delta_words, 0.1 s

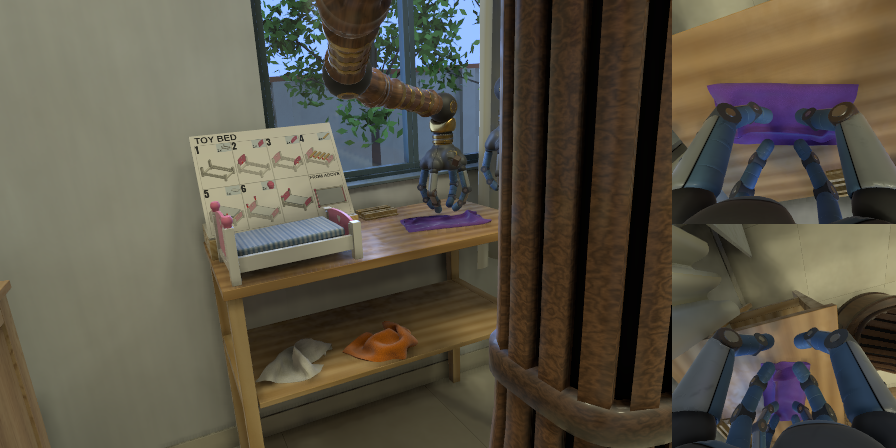R 495 289 1352, 0 100 0, -63 0 -78, 46, tips 0 -33 179, 33 0 179, 0 33 179, -33 0 179. L 296 325 1327, 0 100 0, -63 0 -78, 52, tips 0 36 179, 36 0 179, 0 -36 178, -36 0 179. Base. Camera 1144, -2 26 97, 100 8 0

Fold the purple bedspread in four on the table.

R right 0 open 1t500500500i500500500m500500500r499500500 L down 2 close 1t500500500i500500500m500500500r500500500 B500500500
